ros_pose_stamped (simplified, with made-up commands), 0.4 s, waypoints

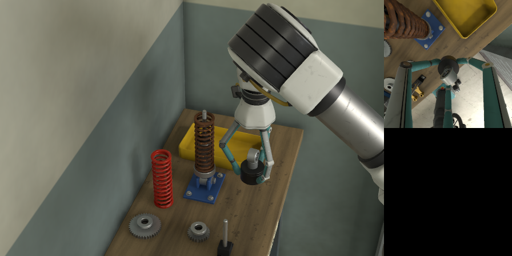R 479 -391 97, 0 0 -100, -90 -44 0, 47, tips 0 -29 199, 27 15 199, -25 15 199. Base. Camera 59 599 1068, 39 -68 -62, -87 -49 -1
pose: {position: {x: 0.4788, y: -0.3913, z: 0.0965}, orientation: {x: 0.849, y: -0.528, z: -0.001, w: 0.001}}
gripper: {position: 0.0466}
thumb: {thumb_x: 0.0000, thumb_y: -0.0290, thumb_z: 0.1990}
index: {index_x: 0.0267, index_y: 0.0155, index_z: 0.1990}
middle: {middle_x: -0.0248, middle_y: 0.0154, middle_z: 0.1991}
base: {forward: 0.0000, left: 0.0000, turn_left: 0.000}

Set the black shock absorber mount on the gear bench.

pose: {position: {x: 0.4783, y: -0.3912, z: 0.0313}, orientation: {x: 0.849, y: -0.528, z: 0.000, w: 0.001}}
gripper: {position: 0.0319}
thumb: {thumb_x: 0.0000, thumb_y: -0.0018, thumb_z: 0.1910}
index: {index_x: -0.0083, index_y: -0.0066, index_z: 0.1840}
middle: {middle_x: 0.0085, middle_y: -0.0041, middle_z: 0.1853}
base: {forward: 0.0001, left: 0.0001, turn_left: 0.000}
